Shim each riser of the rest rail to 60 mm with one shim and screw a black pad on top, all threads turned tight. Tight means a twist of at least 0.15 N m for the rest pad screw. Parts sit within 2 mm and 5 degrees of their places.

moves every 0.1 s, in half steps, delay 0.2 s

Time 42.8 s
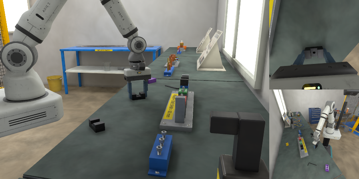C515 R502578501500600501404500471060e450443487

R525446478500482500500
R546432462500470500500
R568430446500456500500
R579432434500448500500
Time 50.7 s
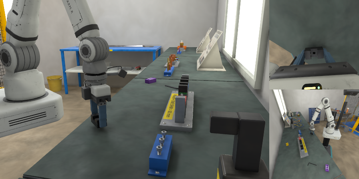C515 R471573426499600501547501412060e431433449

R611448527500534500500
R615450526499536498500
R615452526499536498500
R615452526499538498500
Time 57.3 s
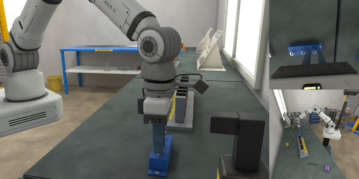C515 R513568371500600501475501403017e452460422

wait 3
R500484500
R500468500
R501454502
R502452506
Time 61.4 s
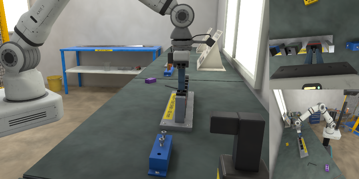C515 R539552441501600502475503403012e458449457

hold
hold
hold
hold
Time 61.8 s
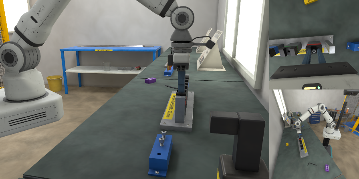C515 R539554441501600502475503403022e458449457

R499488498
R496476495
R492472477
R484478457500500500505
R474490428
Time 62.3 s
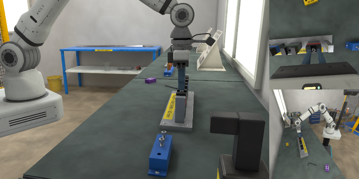C515 R539551440502600502475503403022e457448457

R465500406498500501500
R459510391
R457514385
R456518381499500502500
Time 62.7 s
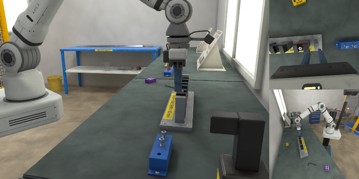C515 R533549425502600502475502403027e454447452

R456518381
R457520383
R457522385
R461528397
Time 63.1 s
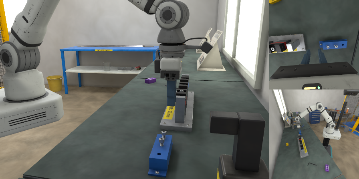C515 R524553402501600502475502403027e452449441

R467532414
R480532443
R489528470498500501500
R497518488
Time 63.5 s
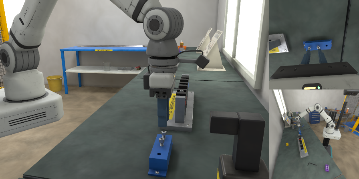C515 R516558383501600502475502403027e450453430

hold
hold
hold
hold
R500514500
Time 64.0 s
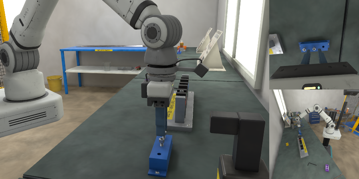C515 R516561380501600501475501403027e451455428

R500528500499500502500
R500532500
R502524499498500501473
R500512500
R500506500
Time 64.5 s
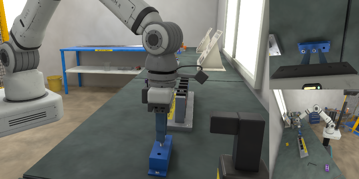C515 R516565380499600501475500403027e453457427

R500502500
hold
hold
hold
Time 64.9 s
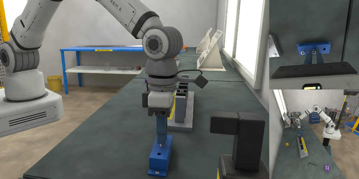C515 R516567380500600500475500403012e453457427

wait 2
R500482500
R500462500
R501434504
R504422513
R512420534
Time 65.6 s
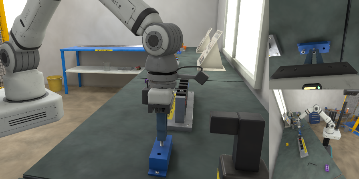C515 R516564380500600500475500403012e452456427

R519428559
R529442589
R538458612
R541474625502502501500
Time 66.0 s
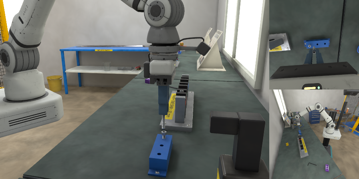C515 R517551384500600500475500403012e448449434

R542486629
R542490629502500499500
R542490629
R542490629
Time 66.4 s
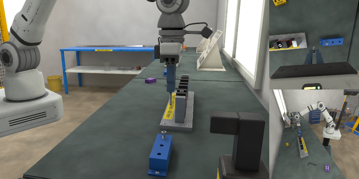C515 R526543410499600500474500403012e449445445

R544492629
R542494629
R542494627
R539496618
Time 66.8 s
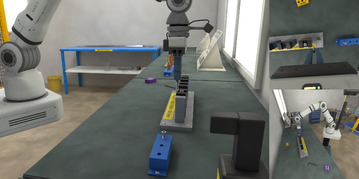C515 R535541435499600500475500403012e452445456

R535502604
R525508576
R515512548
R508508521
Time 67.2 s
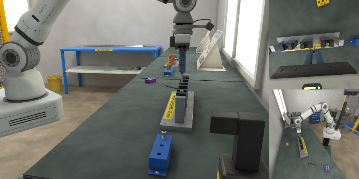C515 R543541459499600500475500403012e457447466

hold
hold
hold
hold
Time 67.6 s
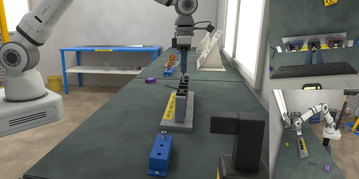C515 R545542465499600500475500403012e459449469

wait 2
R500508500498500499500
R500516500
R498524501
R499526498
R499528498
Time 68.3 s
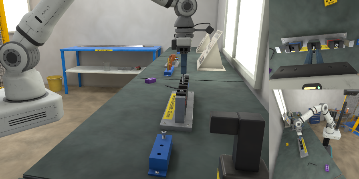C515 R545544465500600499474499403012e459449469

R500528500
R500530500499500498500
R500528500
R500520500
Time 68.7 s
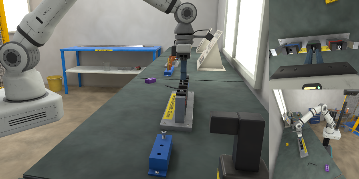C515 R545550465500600499475499403012e461450469

R500510500500500500510
R500504500
hold
hold
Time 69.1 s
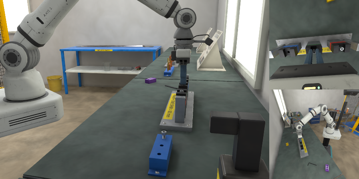C515 R545554465500600499474499403012e462451469

hold
hold
R500484500
R496470495
R492462477
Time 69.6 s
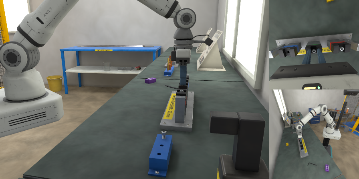C515 R545554465500600499475499403022e462452469

R483468453500500500505
R474480422
R465492398501500502500
R458502381
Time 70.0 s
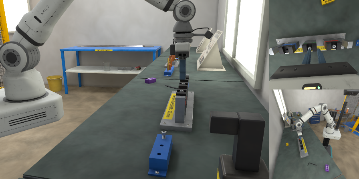C515 R543547459501600499475499403022e459449467

R457510377
R457514377
R457514377
R457514375
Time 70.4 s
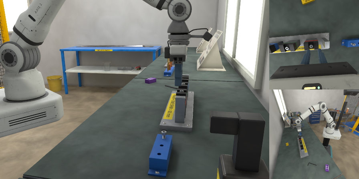C515 R535548436500600500475500403027e455446458

R457516377
R457518377
R458524381
R464532394501500502500
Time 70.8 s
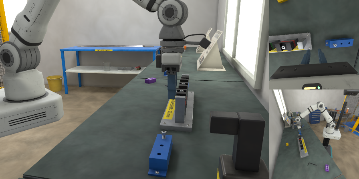C515 R526551412500600500475500403027e452446447

R471540412
R482542445
R490536472
R496522493
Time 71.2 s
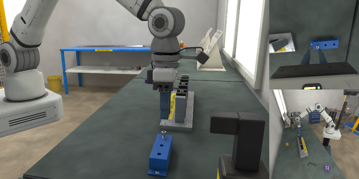C515 R519558392500600501475501403027e451451435

hold
hold
hold
hold
R500514500
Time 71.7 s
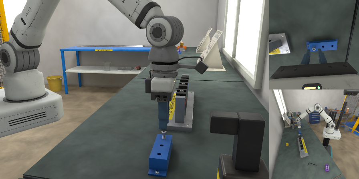C515 R518562390500600500475500403027e452453433

R500528500
R500532500
R502522499500500500473
R500512500
R501506502
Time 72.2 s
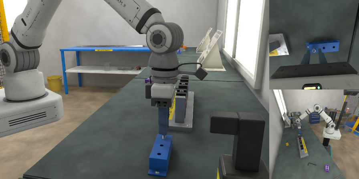C515 R518566390499600500475500403027e454455432

hold
R500500500
hold
hold
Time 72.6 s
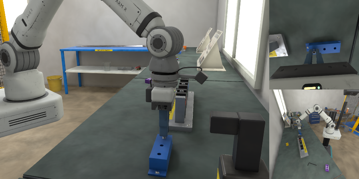C515 R518568390499600500475500403012e454455432

hold
hold
R500484500
R501466502
R501442504
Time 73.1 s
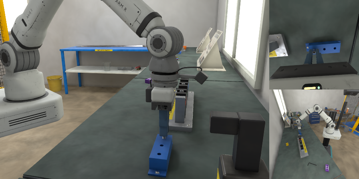C515 R518568390499600500475500403012e454455431

R502428508
R507424525
R513430548
R524442578
